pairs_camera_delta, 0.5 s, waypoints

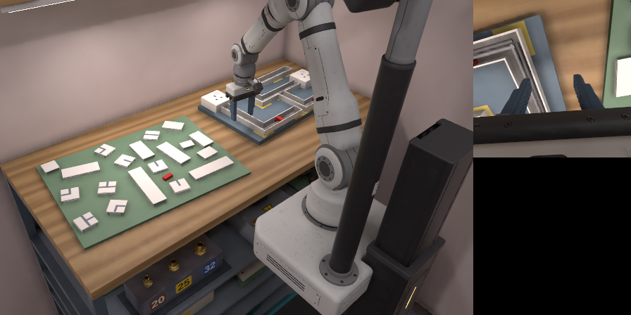R 19 -150 1471, -3 79 61, -82 33 -47, 60. Base. Camera 1744, 4 -79 -61

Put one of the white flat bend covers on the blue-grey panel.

position x=-171 y=+69 z=-98 rotation rx=-0.5 ry=+4.2 rz=+3.4 | base forward=+0 left=+0 turn_left=+0.0
